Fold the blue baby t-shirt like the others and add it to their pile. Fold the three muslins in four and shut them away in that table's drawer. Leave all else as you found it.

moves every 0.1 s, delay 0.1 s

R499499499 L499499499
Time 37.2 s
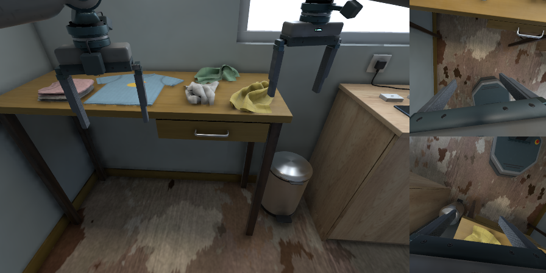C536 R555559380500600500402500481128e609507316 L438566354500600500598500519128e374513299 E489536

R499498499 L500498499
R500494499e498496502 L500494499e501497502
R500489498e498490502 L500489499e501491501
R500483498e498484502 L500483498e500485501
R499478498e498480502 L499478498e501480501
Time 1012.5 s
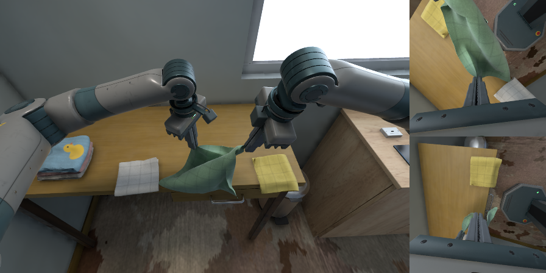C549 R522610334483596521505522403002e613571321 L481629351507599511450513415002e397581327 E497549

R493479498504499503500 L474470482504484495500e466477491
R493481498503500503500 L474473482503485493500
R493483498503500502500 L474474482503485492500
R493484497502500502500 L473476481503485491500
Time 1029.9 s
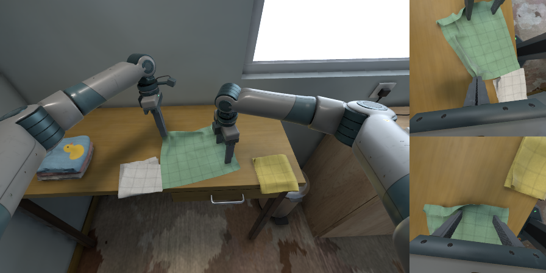C549 R510662368501600501527500404091e586586331 L452648379515596477505476403002e393584325 E497549

R500502499
R502502497 L501499499
R503502495501502501500 L502499499
R506502491501504501500 L503499499
R508502488500505500500 L504499499
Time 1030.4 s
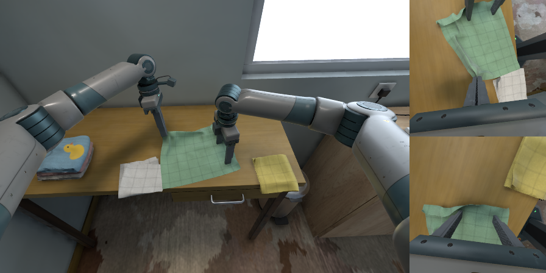C549 R511662368501600501527500404091e587586331 L452648379516596477505476403002e393584325 E497549

R509502487500506500500 L505499499
R508502486501506500500 L506499499
R508502486501506500500 L506499499
R508502485500506500500e509501496 L507499499
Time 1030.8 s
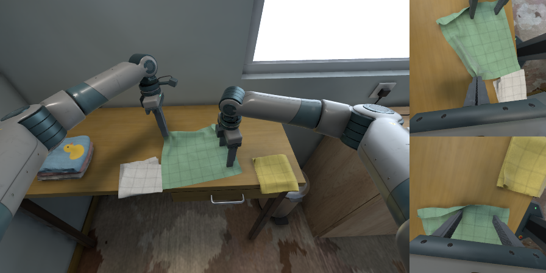C549 R513662364500600501521500402091e590587329 L454648380515596477505475403002e394584325 E497549

R508502485500506500500 L507499500
R508502485500506500500 L506499500
R508502486501507500500 L506499500
R507502485501507500500 L506499499
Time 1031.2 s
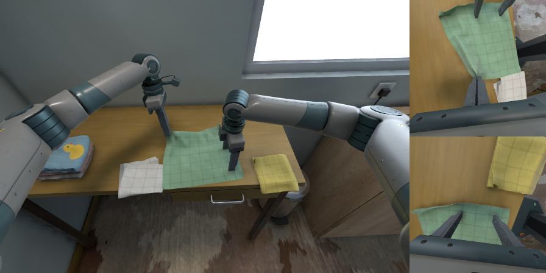C549 R515662360500600500514500401091e594587328 L456648380515596477505475403002e396584326 E497549

R506502485501506500500 L506499499
R507502484500506500500 L506499499
R507502484500506500500 L506499499
R507502485500507500500 L505499499
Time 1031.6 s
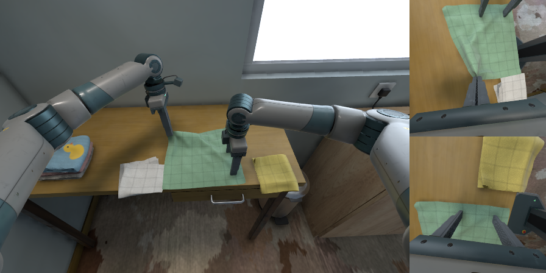C549 R517662356500600501506501400091e597588326 L458648380515596477505475403002e397584326 E497549

R505502486501506500500 L505499499
R504502488501505499500
R503497491 L502499499
R501493495500501500494
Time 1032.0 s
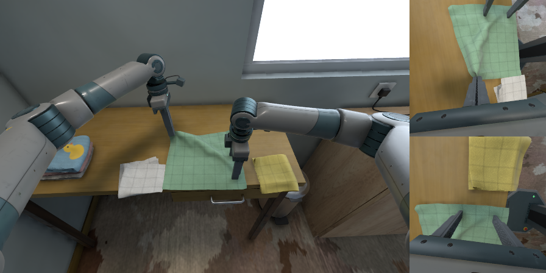C549 R519662351500600501499501400091e599589324 L460648380515596477505475403002e399584327 E497549

R500487499
R498483503500500500491
R496482510
R494483517500500500492
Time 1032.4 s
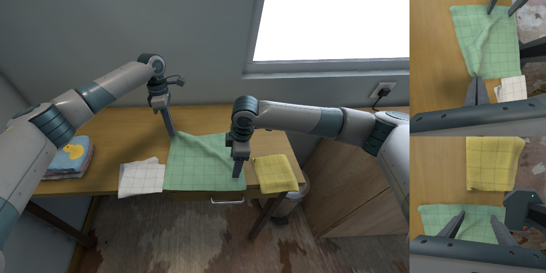C549 R519659351500600501498501400078e600587324 L460648380515596477505475403002e399584327 E497549

R492484524
R492487528500501500493
R491489531
R490490531501500500494
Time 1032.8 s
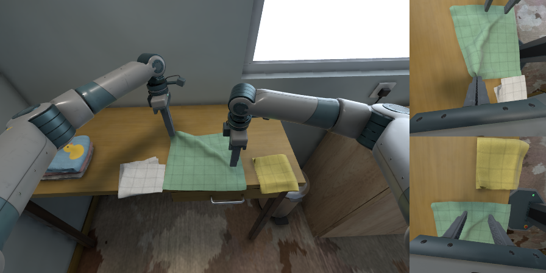C549 R517654358500600500498500400063e596584327 L460648380515596477505476403002e399584327 E497549

R491492530
R492493529501500500494
R493494528
R492495527501500500496
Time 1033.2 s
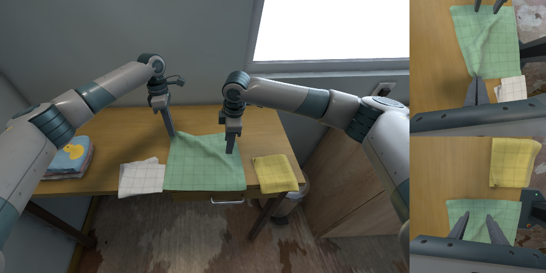C549 R514651369500600500498500400051e590582331 L460648380515596477505476403002e399584327 E497549

R493496526
R493497525501500500497
R495497521e484494507
R496498516
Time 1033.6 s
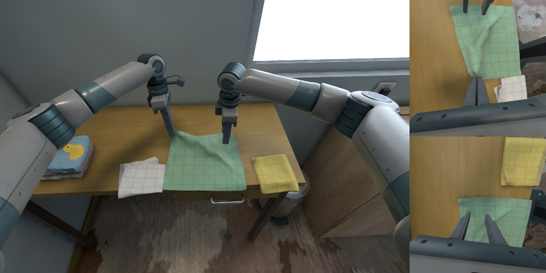C549 R512650378500600500498501400044e584580333 L460648380515596477505476403002e399584327 E497549

R498498510
R499499504
hold
R500499499500500500500
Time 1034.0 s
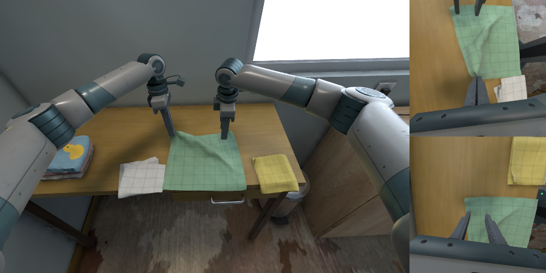C549 R511650383500600501497501400044e581579335 L460648380515596477505476403002e399584327 E497549

hold
hold
R506501503500498500500
R513504507500496500496
R518508511500494500500
